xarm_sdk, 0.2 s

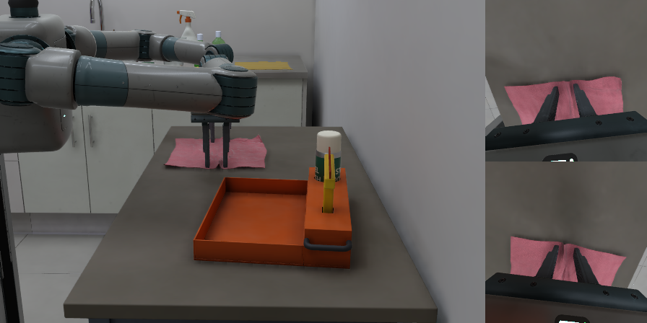R 499 97 14, 0 0 -100, -99 15 0, 37. L 538 354 14, 0 0 -100, 99 -15 0, 37. Base. Camera 344 -1472 504, 14 95 -30, 99 -14 0
right.set_servo_cartesian([498.9, 97.4, 13.7, 180.0, 0.2, -98.5])
right.set_gripper_position(247)
left.set_servo_cartesian([537.9, 353.9, 13.5, 179.9, -0.1, 81.3])
left.set_gripper_position(244)
base.move(0.0, 0.0, 0.0)

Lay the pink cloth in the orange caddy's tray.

right.set_servo_cartesian([498.6, 94.1, 9.7, 180.3, -0.1, -98.5])
right.set_gripper_position(181)
left.set_servo_cartesian([538.8, 357.6, 10.3, 180.0, -0.1, 81.3])
left.set_gripper_position(177)
base.move(-0.1, 0.0, 0.0)
